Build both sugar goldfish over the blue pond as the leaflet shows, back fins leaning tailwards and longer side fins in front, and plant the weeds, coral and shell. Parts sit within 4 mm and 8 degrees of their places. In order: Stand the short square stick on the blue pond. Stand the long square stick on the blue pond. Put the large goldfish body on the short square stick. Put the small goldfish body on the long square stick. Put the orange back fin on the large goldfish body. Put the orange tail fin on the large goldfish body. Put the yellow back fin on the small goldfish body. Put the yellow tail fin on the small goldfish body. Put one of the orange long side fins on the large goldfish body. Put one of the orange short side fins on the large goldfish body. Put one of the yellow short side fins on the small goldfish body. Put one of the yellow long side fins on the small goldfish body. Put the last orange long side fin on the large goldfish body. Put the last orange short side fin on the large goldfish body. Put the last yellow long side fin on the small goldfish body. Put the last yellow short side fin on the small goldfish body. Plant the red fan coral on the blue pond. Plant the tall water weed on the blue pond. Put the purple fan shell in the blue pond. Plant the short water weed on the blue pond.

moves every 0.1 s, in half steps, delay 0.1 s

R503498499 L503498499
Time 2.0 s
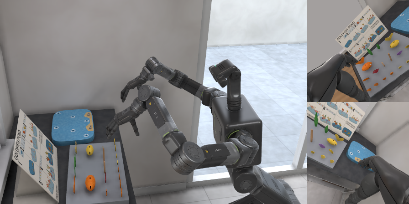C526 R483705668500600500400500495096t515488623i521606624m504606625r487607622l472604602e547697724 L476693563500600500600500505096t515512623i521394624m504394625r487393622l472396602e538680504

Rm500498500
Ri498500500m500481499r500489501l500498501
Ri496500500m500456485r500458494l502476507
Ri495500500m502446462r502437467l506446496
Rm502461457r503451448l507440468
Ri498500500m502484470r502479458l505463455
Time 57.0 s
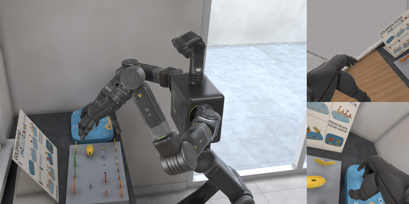C526 R426730639498600500402498521040t515509625i515584625m507544574r490540566l479539560e473679708 L463646492500600500598500520096t515512623i521394624m504394625r487393622l472396602e527661478

R511564400500450500500
R510568417500456500500
R508562446500470500500
R505548474498484499500
R502526494498494499500
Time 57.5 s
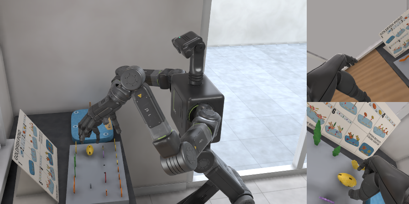C526 R428745618499600501401499486040t515509625i515584625m507544574r490540566l478539560e469686699 L463647492500600500598500520096t515512623i521394624m504394625r487393622l472396602e527661478

hold
hold
hold
hold
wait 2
R501498504
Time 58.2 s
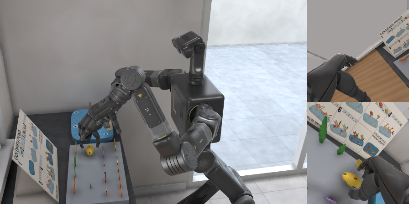C526 R428747618499600500401499485040t515509625i515584625m507544574r490540566l478539560e469687699 L463647492500600500598500520096t515512623i521394624m504394625r487393622l472396602e527661478

hold
hold
hold
R502510501499500502500t500502500i500497500
R502522501499502502500t500504500i500495500
R502528501499502502500i500495500
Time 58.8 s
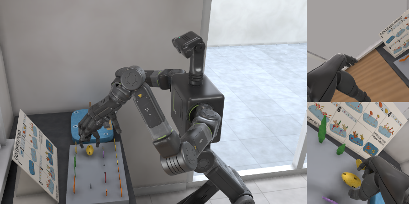C526 R428748618499600500401499485039t515509625i515583625m507544574r490540566l478539560e469687699 L463646492500600500598500520096t515512623i521394624m504394625r487393622l472396602e527661478

R499522502t500504500i500495500
R501512503t500503500
Rt500503500
Ri500498500
R502498501t501506499i501493499m500500498r500500498l500500499
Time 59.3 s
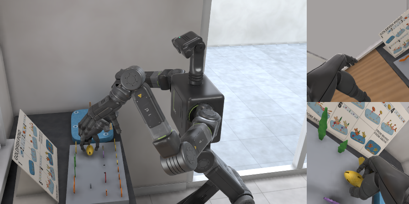C526 R428753618498600500401498486030t515515625i515576625m507544574r490540566l478539560e469689699 L463646492500600500598500520096t515512623i521394624m504394625r487393622l472396602e527661478

Rt500501500i500499500m499500500r499500500l501500500
Ri499502500
Rt500502500i499499500m500500501r500500501
Rt500505500i500496500
Rt500505500
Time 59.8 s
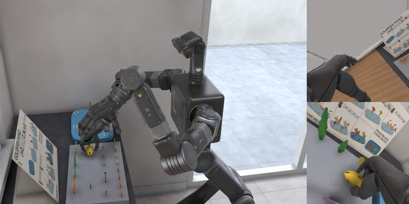C526 R428753618498600500401498486027t515518624i515574625m506544574r490540566l479539560e469689699 L463647492500600500598500520096t515512623i521394624m504394625r487393622l472396602e527661478

Rt500505500i500496500
Rt500504500i500496500
Rt500503499i500497499
Rt501507498i501492498m500500498r500500498l500500498
Rt501512497i502488497m500500497r500500497l500500497
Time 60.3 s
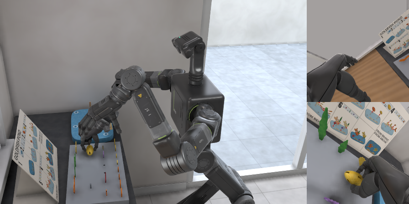C526 R428753618498600500401498486020t515522625i515571625m506544574r490540566l479539560e469689699 L463646492500600500598500520096t515512623i521394624m504394625r487393622l472396602e527661478

Rm500500497r500500497l501500497
R501496503t500512498m500500497r500500497l501501497
R501490503m500500497r500500497
R501478503t501512498m500500497r500500497l500500498
R501464503m500500497r500500497l500500498
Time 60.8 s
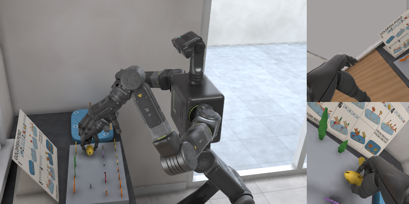C526 R428752618498600500401498486018t515524624i516570625m506544569r490540561l479540555e469689699 L463647492500600500598500520096t515512623i521394624m504394625r487393622l472396602e527661478

R499452510500502500500
R498444523500506500500m500500497r500501497l500501498
R494434549500514500500
R491430573500522500500
R489426593500528500500m500501498r499501499l500501499
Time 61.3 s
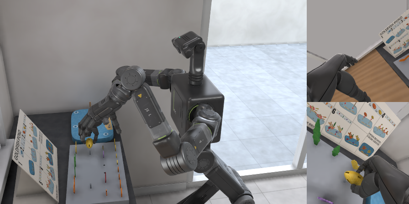C526 R427740624498600500400498491018t515524624i516570625m506544565r490541557l479541552e471682705 L463647492500600500598500520096t515512623i521394624m504394625r487393622l472396602e527661478

R489432600500530500500
R487438604500530500500e541460559
R486446607501530498500r500502499e544466556
R485456611501530498500
R485464616500530500500
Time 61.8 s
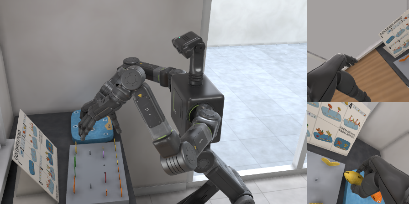C526 R424725648498600500401498516019t515524624i516570625m506545563r490542556l478541551e481674719 L463646492500600500598500520096t515512623i521394624m504394625r487393622l472396602e527661478

R485478617500530500500
R485486617500530500500
R484490619500530500500
R484490619500530500500
R484488619500530500500
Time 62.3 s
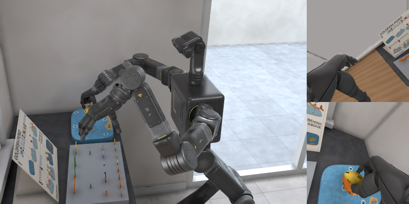C526 R420721673499600500407499537019t515524624i516570625m506545563r490543556l478541551e492673727 L463646492500600500598500520096t515512623i521394624m504394625r487393622l472396602e527661478

R485484617500530500500
R485478617502530501500
R485474616502528501500
R487472610502528501500
R489474600500526500500
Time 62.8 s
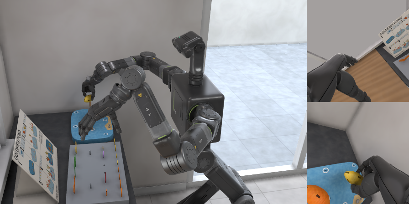C526 R416718701499600501419499559019t515524624i516570625m506545563r490543556l478541551e501672733 L463646492500600500598500520096t515512623i521394624m504394625r487393622l472396602e527661478

R492488571500518500500t502512498i500489498
R496502543500510500500
R498506518502506501500
hold
R501498498
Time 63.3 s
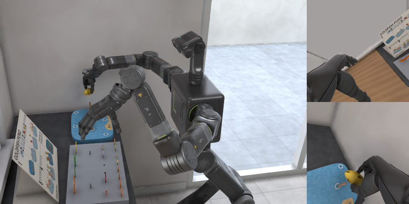C526 R414716717499600501428499569018t516524625i514570625m506545563r490543556l478541551e504672735 L463646492500600500598500520096t515512623i521394624m504394625r487393622l472396602e527661478

hold
hold
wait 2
R501498496
Rt500511497i502488497
hold
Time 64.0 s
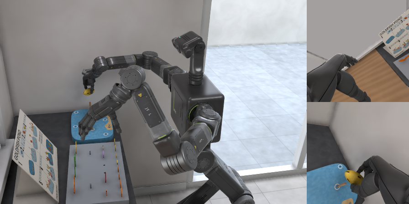C526 R414716717499600501428498570018t516524625i514570625m506545563r490543556l478541551e503672735 L463646492500600500598500520096t515512623i521394624m504394625r487393622l472396602e527661478

R503496499
hold
hold
R503508499500498500500
R503520499
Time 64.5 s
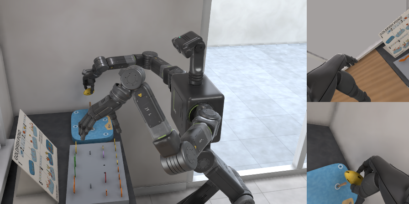C526 R414716716499600501428498569019t516524624i515570625m506545563r490543556l478541551e503672735 L463646492500600500598500520096t515512623i521394624m504394625r487393622l472396602e527661478

R504534499500496500500
R504540501497496501500
R504538501497496501500
R504530499
R503514499
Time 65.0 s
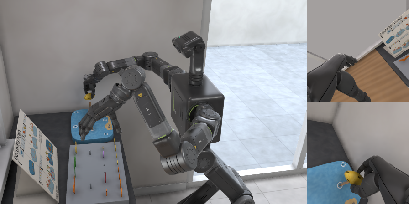C526 R414725717499600500426499567019t516524624i515570625m506545563r490543556l478541551e505674735 L463646492500600500598500520096t515512623i521394624m504394625r487393622l472396602e527661478

Rt499512497
R500498500
hold
hold
R501498498
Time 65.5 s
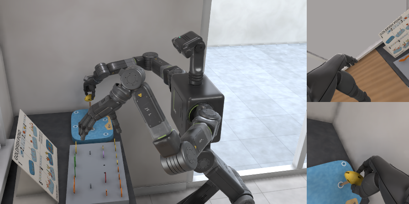C526 R414726717499600500426499567019t514524624i515570625m506545563r490543556l478541551e505674735 L463646492500600500598500520096t515512623i521394624m504394625r487393622l472396602e527661478

R499502497501502503500
R498506499
R500508500
R500508500500502500500
R503510499
R503510499
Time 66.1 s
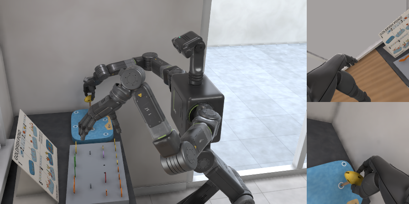C526 R414728717498600501427498568019t514524624i515570625m506545563r490543556l478541551e504675735 L463646492500600500598500520096t515512623i521394624m504394625r487393622l472396602e527661478

R503510499e498496499
R500510500e498494499
R501508498
R503510499
R503510499
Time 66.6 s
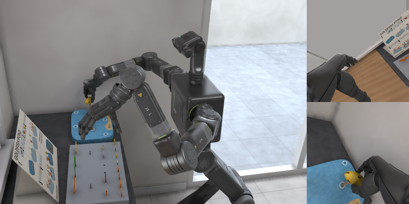C526 R414731717498600501427498569019t514524624i515570625m506545563r490543556l478541551e504674735 L463646492500600500598500520096t515512623i521394624m504394625r487393622l472396602e527661478

R502508501
hold
hold
hold
R503500499t501506499i501494499
Rt500501500i500499500
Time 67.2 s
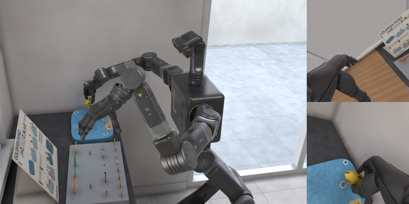C526 R414733716498600501427498569019t514524624i515570625m506545563r490543556l478541551e504674735 L463646492500600500598500520096t515512623i521394624m504394625r487393622l472396602e527661478

Rt500499500i500501500
Rt500499500i500501500
Rt500498500i500502500
R500496500t500497500i500503500
R500482500t500492500i500508500m500499504r500498504l500499502
R501462496t501493500m500499506r500499503l501498505
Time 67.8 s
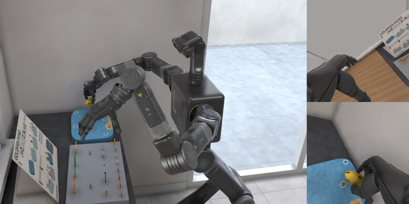C526 R414733716498600501427498569025t514520624i515574625m506545563r490543556l478541551e504674735 L463646492500600500598500520096t515512623i521394624m504394625r487393622l472396602e527661478

R506448483500498500500m500500506r500498507l500499504
R511446463500494500500m500500506
R519460433500490500500m500499505r500500503l500500502
R526478401500486500500r500500502
R530492383499484502500m500500502r500500502l500500502
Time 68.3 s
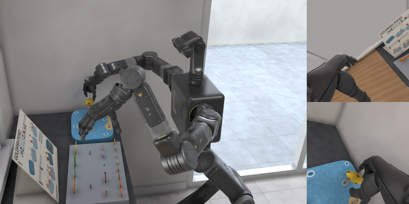C526 R417723705498600501424498564033t515514624i515580625m506543573r490541564l478540557e503673734 L463646492500600500598500520096t515512623i521394624m504394625r487393622l472396602e527661478

R532496378499484502500
R532498378500484500500r500500501l501500502
R532496378502484501500r500500501e449498470
R532496378502482501500
R531496380500482500500l500499501
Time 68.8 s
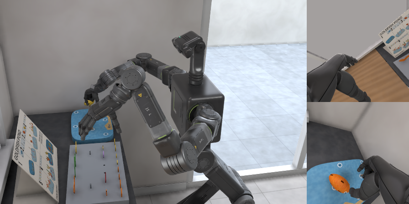C526 R424722676496600501416496553033t515514624i515580625m506544574r490541566l479540559e492673728 L463646492500600500598500520096t515512623i521394624m504394625r487393622l472396602e527662478

R532498378500484500500
R532498378500484500500
R534498378500484500500
R533498380500482500500
R533498380500482500500
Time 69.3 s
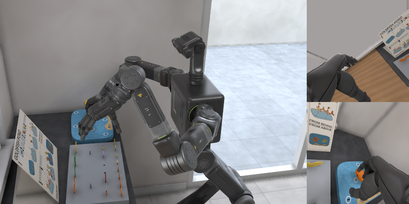C526 R432722647496600501409496541033t515514624i515580625m506544574r490540566l478539560e477675713 L463646492500600500598500520096t515512623i521394624m504394625r487393622l472396602e527661478

R531498380499484502500
R532498378499484502500e441494403
R532498378499484502500e446476394
R533498380500484500500e453458391
R533500380500482500500e462460391
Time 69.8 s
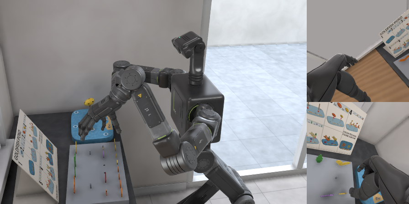C526 R438722621494600500405494530033t515514624i515580625m506544574r490540566l478539560e465674695 L463646492500600500598500520096t515512623i521394624m504394625r487393622l472396602e527661478

R533506382500482500500e470478386
R532512384499484502500
R531520386499484502500
R532524384499482502500
R531532386500482500500
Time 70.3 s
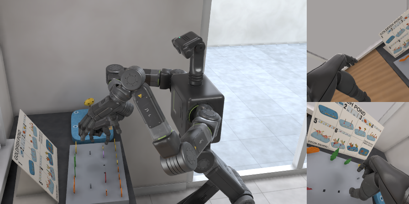C526 R446726589494600500401494515033t515514624i515580625m506544574r490540566l478539560e458670663 L463647492500600500598500520096t515512623i521394624m504394625r487393622l472396602e527661478

R532536388499484502500
R532542390499484502500
R530544390499482502500e520538399
R530546390499482502500e528562406
R529546392499484502500e535572411
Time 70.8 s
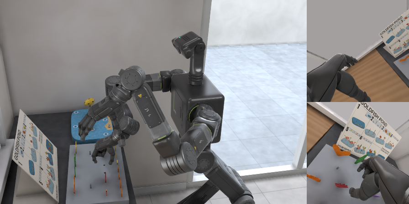C526 R453735565493600500400493502033t515514624i515580625m506544574r490540566l478539560e460675642 L463647492500600500598500520096t515512623i521394624m504394625r487393622l472396602e527661478

R528546400497484501500e542570417
R525544409497486501500e541552425
R517542438499490502500e534548450
R509536467e526546473
R503522492e515536493
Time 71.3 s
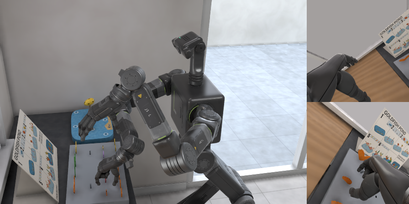C526 R458746544492600500401492492033t515514624i515580625m506544574r490540566l478539560e469689624 L463647492500600500598500520096t515512623i521394624m504394625r487393622l472396602e527661478

Re507514498
hold
R501498503
hold
hold
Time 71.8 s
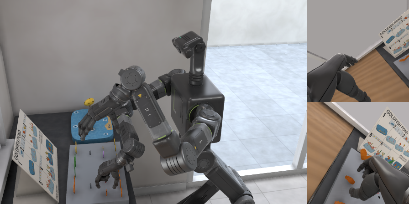C526 R458748543492600499401492491033t515514624i515580625m506544574r490540566l478539560e471694623 L463647492500600500598500520096t515512623i521394624m504394625r487393622l472396602e527661478

hold
R501498504
R502498507
hold
hold
hold
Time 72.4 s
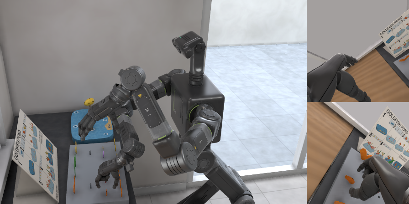C526 R458748543492600499401492492033t515514624i515580625m506544574r490540566l478539560e470694624 L463647492500600500598500520096t515512623i521394624m504394625r487393622l472396602e527661478

R499512497502498501500t500503500i500497500
R498526495506498500500t500505500i500495500
R499534497t500505500i500495500
R499528502t500504500i500495500
R501516503t500504500i500495500
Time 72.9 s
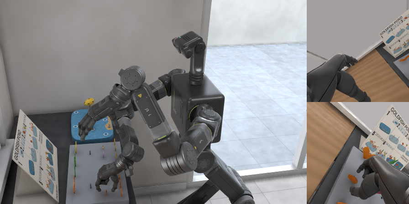C526 R458754543492600502401492490025t515519624i515574625m506544574r490540566l478539560e472696622 L463647492500600500598500520096t515512623i521394624m504394625r487393622l472396602e527661478

Rt500504500i500495500
Rt500504500i500495500
Rt500504500i500495500
Rt500504500i500495500
Rt500504500i500495500
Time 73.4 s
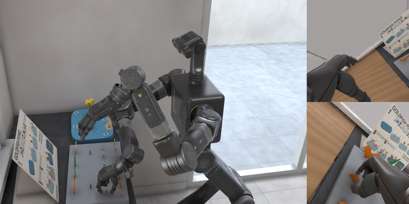C526 R458755543492600502401492490016t515524624i515567625m507544574r490540566l478539560e472696622 L463646492500600500598500520096t515512623i521394624m504394625r487393622l472396602e527661478

Rt500504500i500495500
Rt500504500i501495500
Rt500505500i501495500
Rt500505500i501495500
Rt499505500i500495500
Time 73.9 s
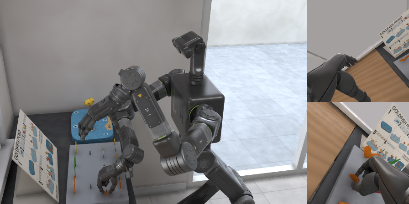C526 R458755543492600502401492490005t515531624i516559626m507544574r490540566l478539560e472696622 L463647492500600500598500520096t515512623i521394624m504394625r487393622l472396602e527661478

Rt499505500i500495500
Rt500505500i500495500
Rt501505500i501495500
Rt500505500
Rt500502499
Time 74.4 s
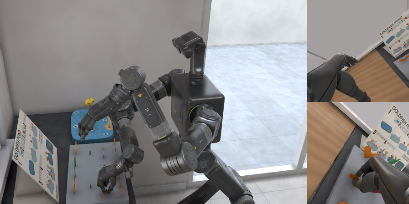C526 R458755543492600502401492490000t515537625i517553626m506544574r490540566l478539560e472696622 L463647492500600500598500520096t515512623i521394624m504394625r487393622l472396602e527661478

R501494503t501505498i501493498m500500499r500500499l501500499
R501490503t501509497i502489496m500500497r500500497l501500497
R502476501t501512496i502488495
R501462503m500500497r500500497l501500497
R499442510500504500500t501513496i501489496m500500497r500500497l501500497
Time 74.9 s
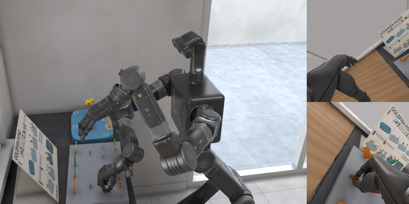C526 R458753543492600502401492491000t515538624i517551625m507544571r490540563l479539557e472695622 L463647492500600500598500520096t515512623i521394624m504394625r487393622l472396602e527661478

R495426528500508500500m500500497r500500497
R487408557500518500500t502512496i502488495m500500497r500500497l500500498e471462534
R477396585499524502500i502487495m500500497r500500497l500500498e461438552
R469404612498528499500e455420573
R463420631498530499500m500500497r500501498l500501498e457404593
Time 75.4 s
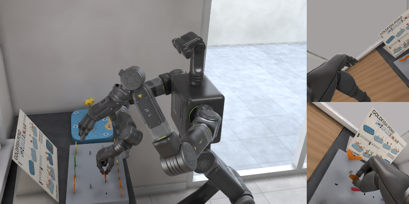C526 R454731557492600502400492505000t515539624i516552626m507544566r490540559l479539553e464682632 L463646492500600500598500520096t515512623i521394624m504394625r487393622l472396602e526661478

R460446647500532500500e464400608
R458466653500530500500e476398610
R457482654500530500500m500501498r499501499l500501499e487414616
R458490657501530498500e498432622
R458492657501530498500e506458623
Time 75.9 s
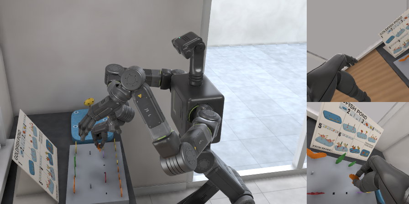C526 R443723592492600503405492529000t515539624i516552626m507545563r490541557l478541551e459661660 L463646492500600500598500520096t515512623i521394624m504394625r487393622l472396602e527661478

R458492657501528498500r500501499l500501499
R456494656500528500500
R456490656500528500500
R457492654500528500500
R459490653500528500500
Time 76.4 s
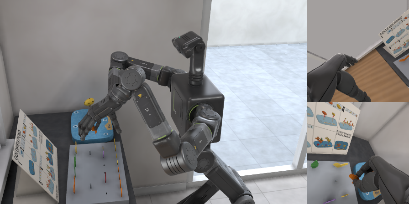C526 R433722628494600504414492550000t515539624i516552626m507545562r490542556l478542550e465658691 L463646492500600500598500520096t515512623i521394624m504394625r487393622l472396602e527661478

R459492653500528500500
R459490653500528500500
R460488645500526500500
R465488630499524502500
R470492610499520502500
